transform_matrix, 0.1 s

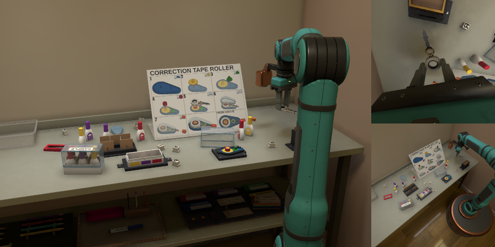R 484 -371 128, 0 -1 -100, -5 100 -1, 37. Camera -515 823 661, 76 -54 -37, -58 -81 -1
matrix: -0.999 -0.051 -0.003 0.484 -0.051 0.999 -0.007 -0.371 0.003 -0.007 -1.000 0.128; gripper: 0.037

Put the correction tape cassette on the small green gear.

matrix: -0.964 -0.266 0.001 0.471 -0.266 0.964 0.005 -0.312 -0.002 0.005 -1.000 0.132; gripper: 0.027
